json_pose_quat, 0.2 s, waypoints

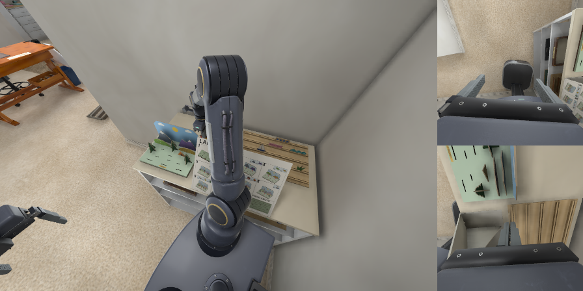R 359 -471 1011, -1 0 -100, 21 -98 0, 2. L 420 150 1153, 0 0 -100, 0 -100 0, 110. Base. Head -58 52. Camera 12 -65 1589, 33 -52 -79, -85 -53 0
{"right": {"position": [0.359, -0.471, 1.011], "rotation": [0.000, -0.994, -0.105, 0.004], "gripper": 0.002}, "left": {"position": [0.420, 0.150, 1.153], "rotation": [0.001, -1.000, 0.000, 0.001], "gripper": 0.110}, "base": [0.000, 0.000, 0.000], "head": [-1.010, 0.901]}

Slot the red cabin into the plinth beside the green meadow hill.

{"right": {"position": [0.407, -0.450, 1.017], "rotation": [0.001, -0.994, -0.105, 0.002], "gripper": 0.000}}
